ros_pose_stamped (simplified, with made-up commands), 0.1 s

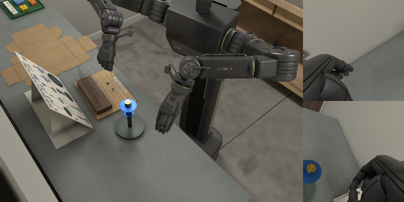R 450 -184 315, -1 0 -100, 93 37 -1, 0, tips 12 33 90, 16 42 92, 6 37 57, -9 35 50, -18 34 46. L 546 159 347, 0 0 -100, -100 0 0, 81, tips 13 10 103, 18 -89 104, 3 -90 105, -11 -90 102, -24 -88 86. Base. Camera 1070 479 1155, -52 -39 -76, -60 80 0
right_pose: {position: {x: 0.4503, y: -0.1845, z: 0.3153}, orientation: {x: -0.561, y: -0.828, z: 0.003, w: 0.002}}
right_gripper: {position: 0.0000}
right_thumb: {thumb_x: 0.0122, thumb_y: 0.0331, thumb_z: 0.0905}
right_index: {index_x: 0.0163, index_y: 0.0417, index_z: 0.0918}
right_middle: {middle_x: 0.0057, middle_y: 0.0371, middle_z: 0.0566}
right_ring: {ring_x: -0.0087, ring_y: 0.0347, ring_z: 0.0502}
right_little: {little_x: -0.0183, little_y: 0.0338, little_z: 0.0461}
left_pose: {position: {x: 0.5459, y: 0.1588, z: 0.3466}, orientation: {x: 0.708, y: -0.707, z: -0.002, w: 0.000}}
left_gripper: {position: 0.0806}
left_thumb: {thumb_x: 0.0126, thumb_y: 0.0103, thumb_z: 0.1033}
left_index: {index_x: 0.0177, index_y: -0.0890, index_z: 0.1043}
left_middle: {middle_x: 0.0033, middle_y: -0.0895, middle_z: 0.1052}
left_ring: {ring_x: -0.0105, ring_y: -0.0901, ring_z: 0.1021}
left_little: {little_x: -0.0237, little_y: -0.0879, little_z: 0.0857}
base: {forward: 0.0000, left: 0.0000, turn_left: 0.000}

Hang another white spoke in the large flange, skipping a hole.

right_pose: {position: {x: 0.4548, y: -0.1516, z: 0.3266}, orientation: {x: -0.641, y: -0.768, z: -0.001, w: 0.002}}
right_thumb: {thumb_x: 0.0165, thumb_y: 0.0374, thumb_z: 0.0883}
right_index: {index_x: 0.0170, index_y: 0.0378, index_z: 0.0895}
right_middle: {middle_x: 0.0057, middle_y: 0.0371, middle_z: 0.0568}
right_ring: {ring_x: -0.0088, ring_y: 0.0347, ring_z: 0.0501}
right_little: {little_x: -0.0182, little_y: 0.0335, little_z: 0.0455}
left_pose: {position: {x: 0.5461, y: 0.1589, z: 0.3465}, orientation: {x: 0.708, y: -0.707, z: -0.001, w: 0.001}}
base: {forward: 0.0000, left: 0.0001, turn_left: 0.000}
